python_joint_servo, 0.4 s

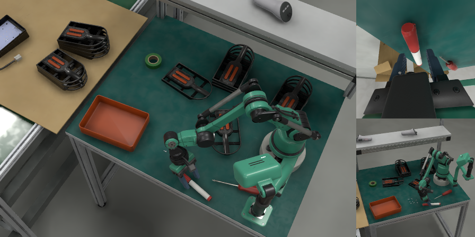R joints -36 48 141 24 109 54, 216 239 778, -49 12 -87, -25 -97 0, 38. Camera 28 741 2063, 22 -46 -86, -88 -48 3
arm.servo_j([-0.621, 0.830, 2.464, 0.416, 1.900, 0.940])
arm.gripper.move(0.038)

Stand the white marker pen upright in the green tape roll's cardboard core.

arm.servo_j([-0.637, 0.868, 2.523, 0.420, 1.894, 0.955])
